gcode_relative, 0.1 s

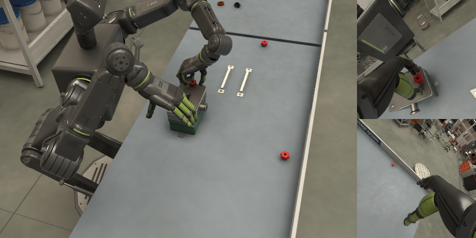R 379 -356 355, 0 0 -100, 100 0 0, 96, tips 15 -12 123, 21 106 124, 4 106 125, -13 107 122, -28 104 102. L 377 40 137, 1 2 -100, 99 -13 0, 42, tips 14 -19 124, 24 -76 125, 6 -76 125, -10 -41 61, -22 -40 56. Base. Camera 565 -1063 1092, -16 68 -72, 98 16 -7

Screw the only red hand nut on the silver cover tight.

T2 G91 G1 X-0.8 Y0.7 Z-0.3 A0.0 B-0.4 C11.1 S41.1
